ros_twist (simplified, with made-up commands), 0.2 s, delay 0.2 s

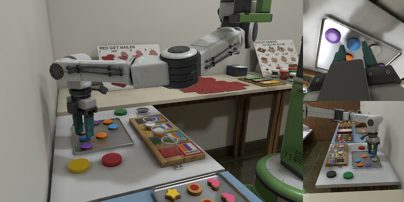R 891 32 37, 0 0 -100, 69 -72 0, 44. Base. Camera 811 800 372, -19 -94 -30, -98 20 -1

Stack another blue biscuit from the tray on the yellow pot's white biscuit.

twist: {linear: {x: 0.002, y: -0.003, z: -0.006}, angular: {x: 0.00, y: 0.00, z: 0.00}}
gripper: {position: 0.044}
cmd_vel: {linear: {x: 0.000, y: 0.000}, angular: {z: 0.00}}
